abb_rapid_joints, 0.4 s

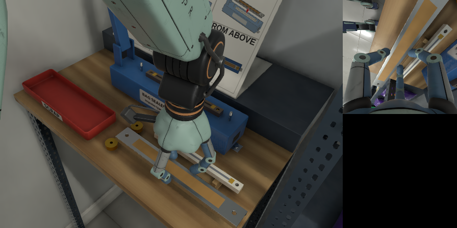R joints 11 13 120 3 38 11, 380 -78 53, 0 0 -100, 91 -41 0, 45, tips 0 -33 147, 25 15 146, -25 15 146. Torso joints 239. Base. Camera 48 -141 517, 70 17 -70, 28 -96 4
MoveAbsJ [11.1,13.2,119.6,3.0,38.0,10.7], vmax, fine, tool0;
g_MoveTo 44.6;
Set_thumb [0.0,-33.1,146.9];
Set_index [24.8,14.6,146.4];
Set_middle [-24.9,14.8,146.2];
Set_torso [239.5];
Set_base [0.0,0.0,0.0];

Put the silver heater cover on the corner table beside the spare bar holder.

MoveAbsJ [12.1,15.4,124.0,3.5,31.6,9.1], vmax, fine, tool0;
g_MoveTo 29.3;
Set_thumb [0.0,-25.7,145.3];
Set_index [23.6,9.9,145.4];
Set_middle [-23.6,10.1,145.2];
Set_base [-0.1,0.1,0.0];
